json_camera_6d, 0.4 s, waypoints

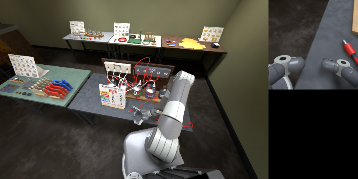R 0 308 967, -83 38 41, -8 -80 59, 28, tips 0 -27 158, 30 124 157, 0 25 160, -30 124 157. Base. Camera 1728, 0 -64 -77
{"arm": {"position": [0.000, 0.308, 0.967], "rotation": [-0.548, -0.459, -0.700, -0.077, -0.805, 0.589], "gripper": 0.028, "thumb": [0.000, -0.027, 0.158], "index": [0.030, 0.124, 0.157], "middle": [0.000, 0.025, 0.160], "ring": [-0.030, 0.124, 0.157]}, "base": [0.000, 0.000, 0.000]}

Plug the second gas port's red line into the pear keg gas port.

{"arm": {"position": [0.000, 0.304, 0.960], "rotation": [-0.547, -0.460, -0.699, -0.083, -0.801, 0.592], "gripper": 0.028, "thumb": [0.000, -0.027, 0.158], "index": [0.030, 0.125, 0.157], "middle": [0.000, 0.025, 0.160], "ring": [-0.030, 0.124, 0.157]}, "base": [0.000, 0.000, 0.000]}
